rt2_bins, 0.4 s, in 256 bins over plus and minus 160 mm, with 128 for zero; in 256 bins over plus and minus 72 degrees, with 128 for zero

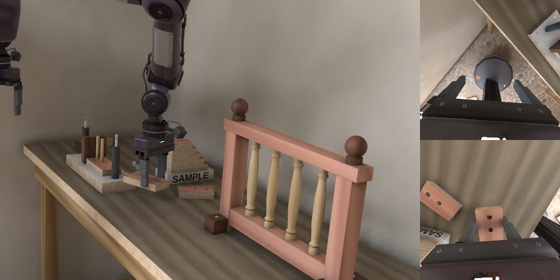R 350 -362 63, 0 -1 -100, -100 4 0, 55. L 271 144 179, 0 0 -100, 24 -97 0, 110. Base. Camera -808 -1242 540, 83 51 -24, 54 -84 7

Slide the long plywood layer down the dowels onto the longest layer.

0 153 150 174 128 129 211 150 128 128 128 128 128 128 0 128 128 128
